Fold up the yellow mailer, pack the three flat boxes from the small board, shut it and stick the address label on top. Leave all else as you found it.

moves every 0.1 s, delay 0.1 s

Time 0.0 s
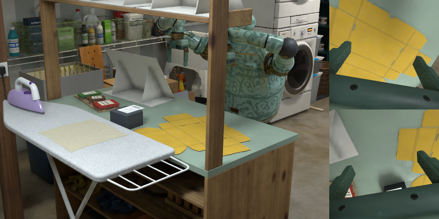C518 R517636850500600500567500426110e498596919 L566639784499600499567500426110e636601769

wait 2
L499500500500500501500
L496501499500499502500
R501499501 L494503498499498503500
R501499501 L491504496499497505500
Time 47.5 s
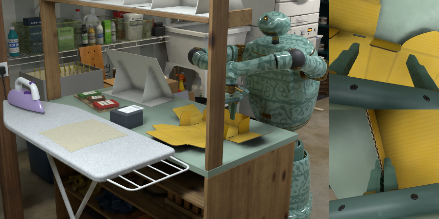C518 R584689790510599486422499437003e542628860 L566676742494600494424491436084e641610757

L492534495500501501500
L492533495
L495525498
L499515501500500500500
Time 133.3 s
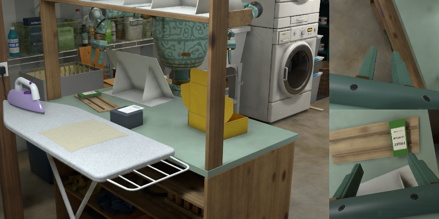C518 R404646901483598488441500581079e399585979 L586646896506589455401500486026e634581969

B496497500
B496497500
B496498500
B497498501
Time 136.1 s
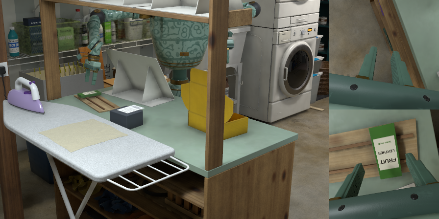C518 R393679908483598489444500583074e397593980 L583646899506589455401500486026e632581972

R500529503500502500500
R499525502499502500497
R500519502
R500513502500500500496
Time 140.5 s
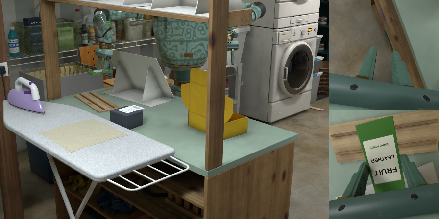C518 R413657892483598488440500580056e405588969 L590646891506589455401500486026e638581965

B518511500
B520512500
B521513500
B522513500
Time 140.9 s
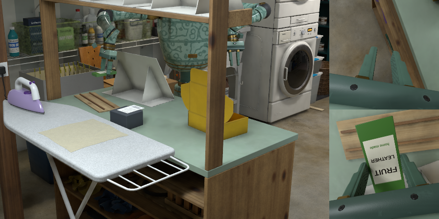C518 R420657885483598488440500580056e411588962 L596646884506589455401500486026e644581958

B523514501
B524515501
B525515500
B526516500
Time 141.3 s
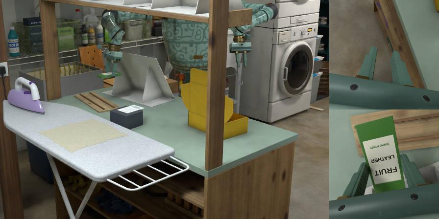C518 R428657875483598488440500580056e419588953 L605646875506589455401500486026e652581949

B527516500
B527516500
B527517500
B528517500
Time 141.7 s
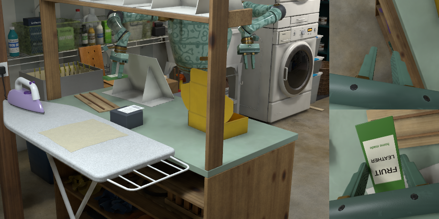C518 R437657865483598488440500580056e428588943 L614646864506589455401500486026e661581939

B529517500
B529518500
B529518500
B529518501
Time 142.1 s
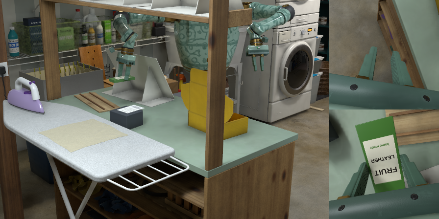C518 R447657853483598488440500580056e438588931 L624646853506589455401500486026e671581928

B528518501
B528517500
B528517500
B528517500
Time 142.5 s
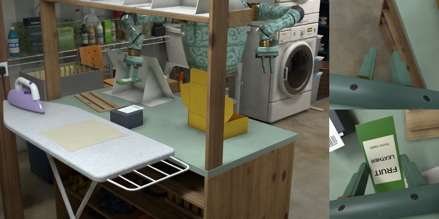C518 R457657842483598488440500580056e448588920 L634646842506589455401500486026e681581917

B528517500
B527516500
B526516500
B525515500
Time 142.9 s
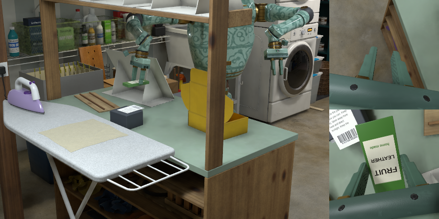C518 R467657832483598488440500580056e458588909 L644646831506589455401500486026e691581906

B524515500
B523514500
B522513500
B521513501
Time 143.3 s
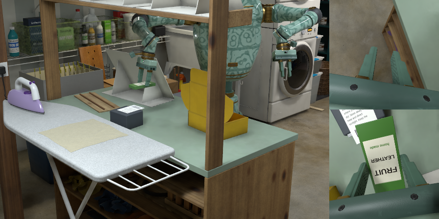C518 R475657822483598488440500580056e466588900 L652646822506589455401500486026e699581896

B520512500
B518511500
B517511500
B516510500
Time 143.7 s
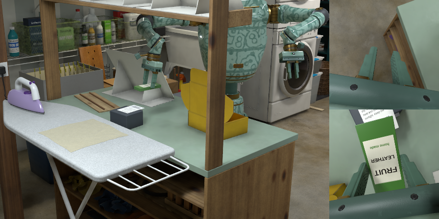C518 R482657815483598488440500580056e473588892 L659646815506589455401500486026e706581889

B514509500
B512508500
B511506500
B510505500
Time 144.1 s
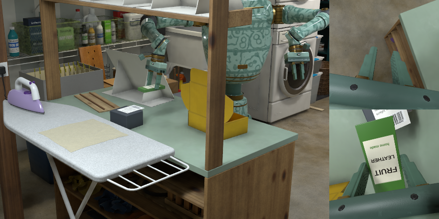C518 R487657809483598488440500580056e478588886 L663646809506589455401500486026e711581883

B508505500
B506504500
B504503500
B502502500
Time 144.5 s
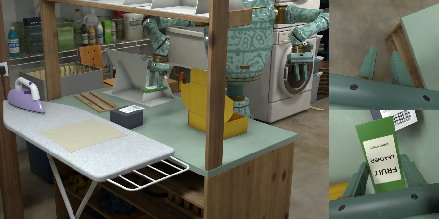C518 R489657807483598488440500580056e481588883 L666646806506589455401500486026e714581880

hold
hold
R501499502
R507500507
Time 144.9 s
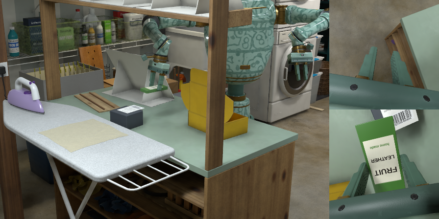C518 R489657806483598488440500580056e482588883 L666646806506589455401500486026e714581879

R515502514
R525504523
R534506530
R541508536
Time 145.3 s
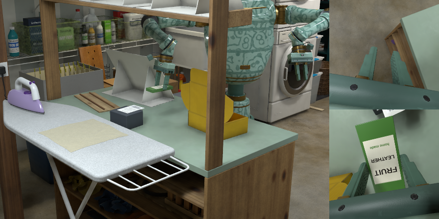C518 R498658814483598487440500580056e480588886 L666646806506589455401500486026e714581879

R546508539
R550509535
R553510525
R555512506
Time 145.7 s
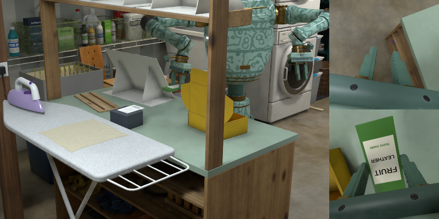C518 R518662829483598487440500580056e479589888 L666646806506589455401500486026e714581879

R555512486e528508455
R549511469
R541509457
R536508451
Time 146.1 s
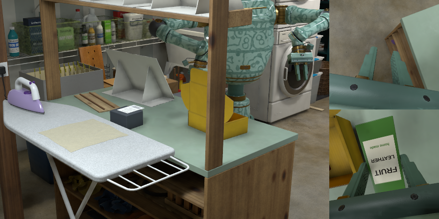C518 R541668821483598488440499580056e491593870 L666646806507589455401500486026e714581879

R533507450
R528506455
R522504464
R515503474498499500500
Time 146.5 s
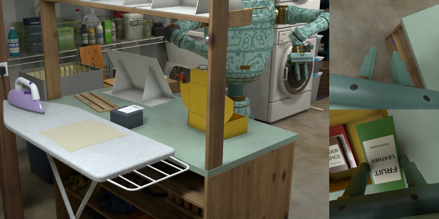C518 R555671801483598489440499580056e510598855 L666646806507589455401500486026e714581879

R510502482
R505500491
hold
R499499500
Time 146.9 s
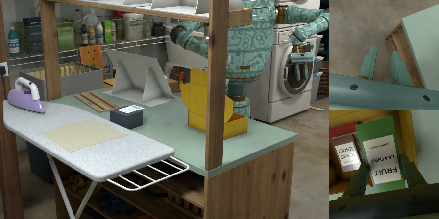C518 R559672794483598487439500580056e518599851 L666646806506589455401500486026e714581879

hold
R499500500
R499505499
R498511499
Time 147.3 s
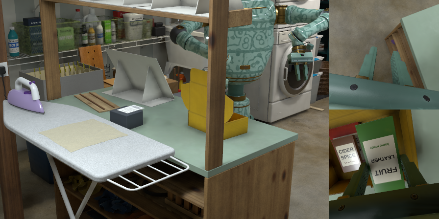C518 R559672794483598487440500580056e518599851 L666646806506589455401500486026e714581879

R497519498
R496525496
R496530496500499500500
R496533497
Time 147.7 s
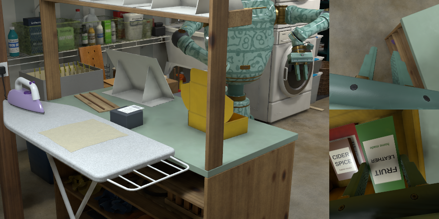C518 R557682793484598488439500580056e520604851 L666646806506589455401500486026e714581879

R497530498
R498524499
R499517500499499500500
R500512500
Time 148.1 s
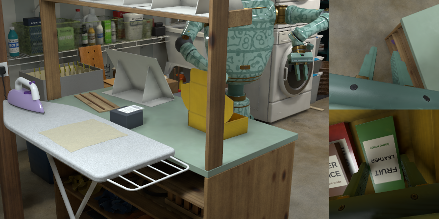C518 R556695792484598488439500579056e525611852 L666646806506589455401500486026e714581879

R500507501
R500503501500500500511
hold
hold
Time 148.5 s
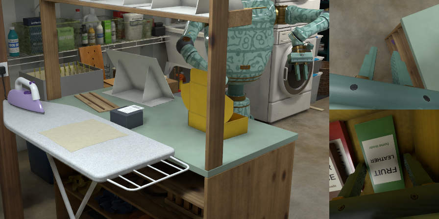C518 R556698792484598488439500579067e526613852 L666646806506589455401500486026e714581879

R500499500
hold
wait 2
R500490500
R500478501
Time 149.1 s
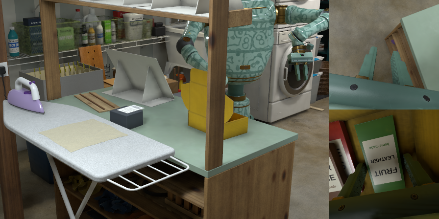C518 R556697792484598488439500579067e526614852 L666646806506589455401500486026e714581879

R500465501
R500454501
R503445502
R508443507
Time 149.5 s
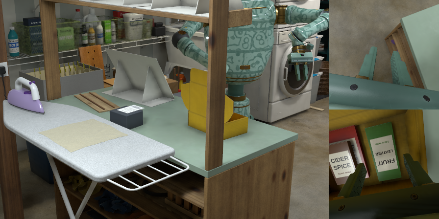C518 R556680792484598487438500579067e521605852 L666646806506589455401500486026e714581879

R521453517500500499500
R531467529498501498500
R523481543496500496500
R505490553494500493500
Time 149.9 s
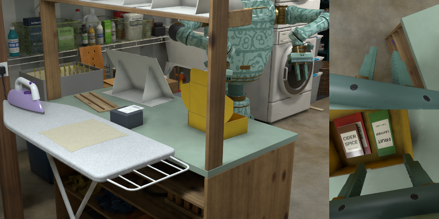C518 R566662801486598483438504579067e516595851 L666646806506589455401500486026e714581879

R485494556493500492500e452497532
R472493553493500492500
R463493547494500492500
R458494539494500493500
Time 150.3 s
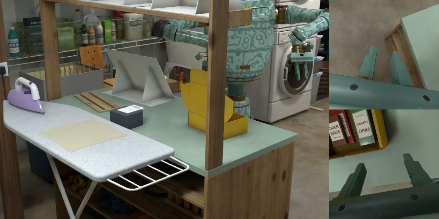C518 R558659824497596472440521577067e496594865 L666646806506589455401500486026e714581879

R460495518494500494500
R465497498495500494500
R474499489495500495500
R483499489496500496500
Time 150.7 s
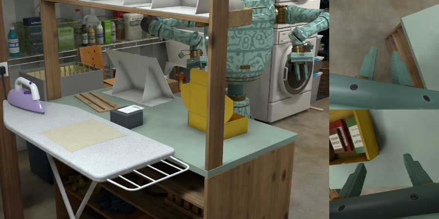C518 R541657829506593463442533574067e479591887 L666646806506589455401500486026e714581880

R492499493498500497500
R497499498499500499500
hold
hold
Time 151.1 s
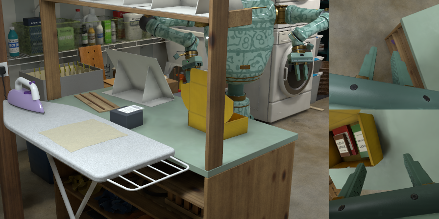C518 R538657826509591460443537573067e477590892 L666646806506589455401500486026e714581880

hold
B502503495
B504507487
B506512479
B509517470
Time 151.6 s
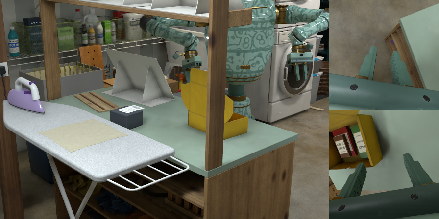C518 R537657827508591460444537574067e478590894 L665646805506589455401500488026e715581877

B512522462
R501500500 B515526454
B518530446
B520533440
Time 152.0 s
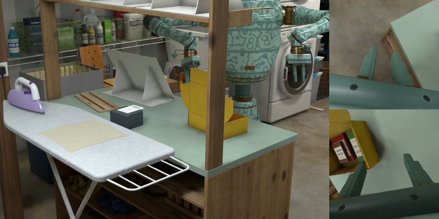C518 R534657832503591459453537580067e483590905 L659646795500589454400500499026e716581861

B522536435
B523539430
B525542425
B526543423
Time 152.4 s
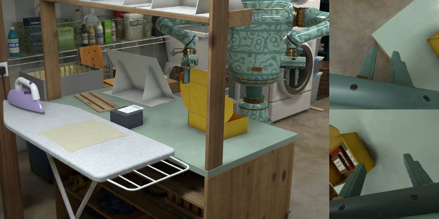C518 R530657842495591460470537588067e495590924 L645646781491589455402500519026e715581834

B526543421
B527544420
B527544420
B527543422
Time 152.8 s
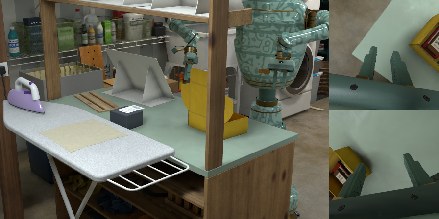C518 R529657854486591462492537592067e514590942 L625646767481589459409500542026e706581802

B526542424
B524540427
B523538431
B521536437
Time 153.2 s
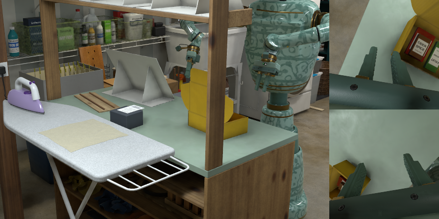C518 R530657866477591466514537592067e536590955 L604646759472589464422500562026e690581774

B519532443
B516528449
B514524457
B511520465
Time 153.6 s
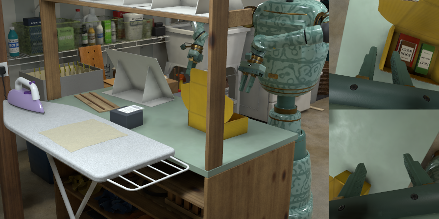C518 R533657874471591471530537588067e555590961 L586646756466589470434500575026e673581756

B508515473
B506510482
B503506491
hold
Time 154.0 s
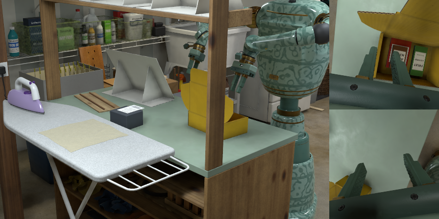C518 R534657878469591474538537585067e564590963 L577646756463589473441500581026e664581748

hold
hold
hold
hold
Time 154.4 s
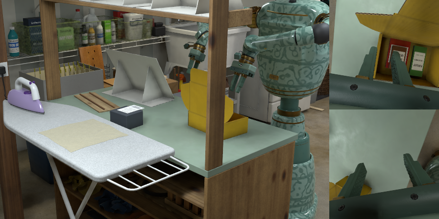C518 R535657879469591474538537585067e565590963 L577646756463589473441500581026e664581747

hold
hold
R500499500e500504501 L500498500e500502499
Re501506502 Le500503498
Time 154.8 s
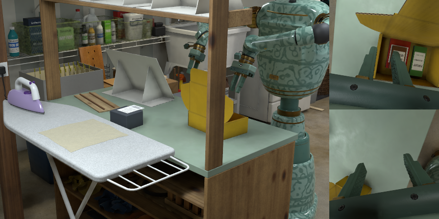C518 R534657879469591474538537585067e565590963 L577646756463589473441500581026e664581747

Re501507502 Le501504498
Re501508502 Le501504498
R501499501e501510502 L501499501e500506497
Re501512502 Le500506497
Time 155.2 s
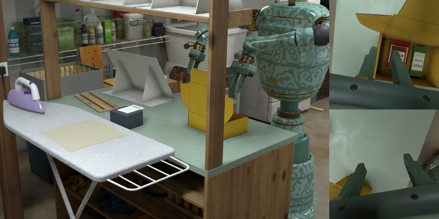C518 R535657879469591474538537585067e565593963 L577646756463589473441500581026e664582746

Re500513502 Le500507497
R500499500e500514502 Le500508497
Re500516501 Le500508497
Re500517501 Le500509497
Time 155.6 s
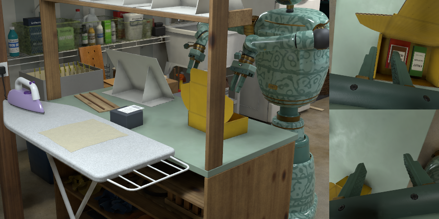C518 R534656879469591474538537585067e565599964 L577646756463589473441500581026e664586745

R500499499e499517501 L500498500e500510497
Re499517500 Le500509497
Re499517500 Le499509497
Re499517500 Le499510497
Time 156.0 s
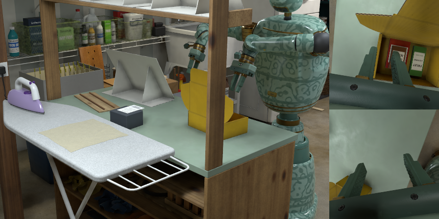C518 R535656879469591474538537585067e565606965 L577645756463589473441500581026e664590743

Re498517499 L500500500e499510497
R500500500e498517499 Le499509497
Re497517498 Le499509497
R500500500e497518498 Le499510497
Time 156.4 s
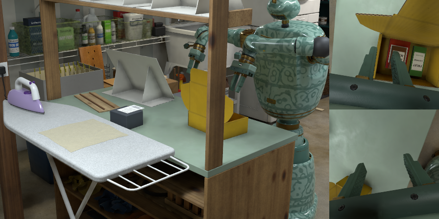C518 R535656879469591474538537585067e564614965 L577645756463589473441500581026e664594742

Re496519497 Le498510497
Re496519497 Le498510497
R500500500e496517497 Le498509498
Re496513497 L500500500e498508498
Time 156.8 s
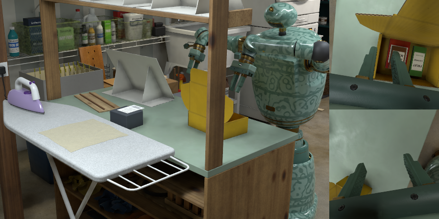C518 R535656879469591473538537585067e563622963 L577646756463589473441500581026e664599741

R500501500e496511497 Le499506499
Re497509497
hold
Re498504498 L500501500e499504499
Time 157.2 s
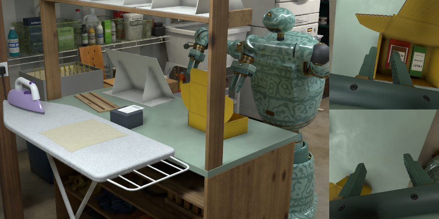C518 R535657879469591474538537585067e561627962 L577646756463589473441500581026e663602740

hold
hold
hold
hold
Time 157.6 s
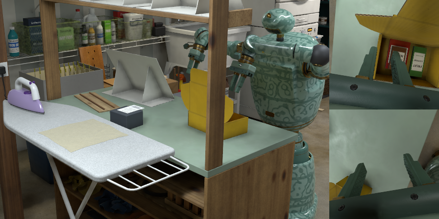C518 R534657879469591474538537585067e561628962 L577646756463589473441500581026e663602740

hold
hold
R499498493 L502498498
R498494485500498501500 L504496495500501500500
R498491475501489502500 L504495492500508499500
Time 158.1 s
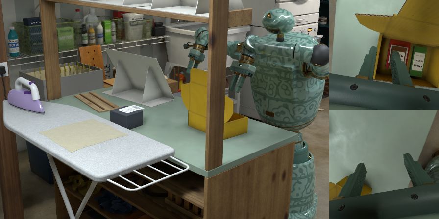C518 R534656878469591474538537585067e559628961 L577646755463589473441500581026e663602740

R497488467502478504500 L505494490500515498500
R496486459502468506500 L507493489500521497500
R496484455503461506496e476495467 L508492488500526496503
R497484454503458507500e478493464 L508492487501528496500
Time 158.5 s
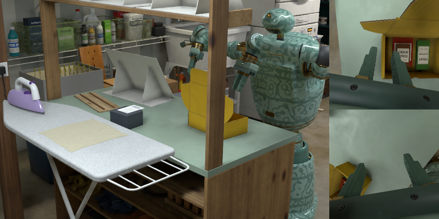C518 R533651863473591467508536593067e549628949 L579643751461590481459502591026e668603738

R497484455503458507497e480492462 L507492487501528496504
R496485455503458507500e482492460 L506492486500527496500
R495486455502458507496e485489458 L504493486500527496504
R495488455502458507500 L500496486500528496500
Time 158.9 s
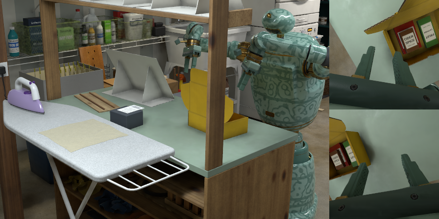C518 R532644843489591460446529579060e540624932 L582639745463593498501502600033e673604736

R494490455502458507496 L496498486500528496504
R491493456503459507500 L491502488500528496500
R489496457503459508497 L487504492499528496503
R488500458502458507500 L486505494499528496500
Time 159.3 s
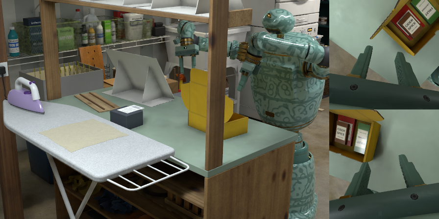C518 R529640823506592462407518531052e536618910 L580639739472595513542500591041e666604738

R486504459502459507500 L486505496500527497500
R487505465502462507500 L488505496500522497500
R489504473502466507500 L491505496499516498500
R491503482502470506500 L493503498499509499500
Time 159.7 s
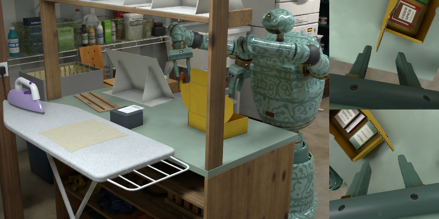C518 R524641805517595473405509470049e540611885 L574641737484596522574496568044e651603745

R494501488502475505497 L495501499499503500503
R497501494501486503500
hold
R499499501500499501500
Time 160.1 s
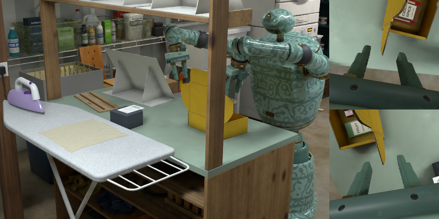C518 R521643799519596482421504439046e547608869 L572642736487597523579496561047e646604748

hold
hold
hold
hold
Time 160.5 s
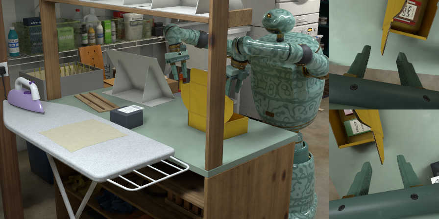C518 R521643799519597482422504438046e547608869 L572642736487597522579497561047e646604748

hold
hold
R503506499500501500497 L499506502500500500496
R506513498500501500493 L498513504500500500492
R509520497 L497521506
